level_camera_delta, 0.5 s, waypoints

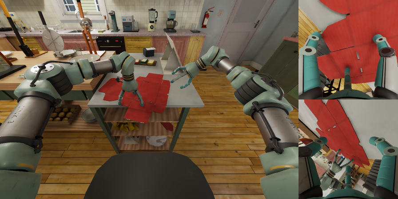R 180 353 577, -68 72 14, 15 32 -93, 114, tips 0 -65 146, 56 33 146, -56 33 146. L -108 425 467, 1 100 0, 3 0 100, 139, tips 0 76 149, 72 -36 147, -64 -41 149. Base. Head 0 42. Camera 1285, 0 67 74, 100 0 0

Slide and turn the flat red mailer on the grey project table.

R500499500500500500501t500500500i500500500m500500500 L494485496497457501503t500505498i499495500m493499498 B500500500
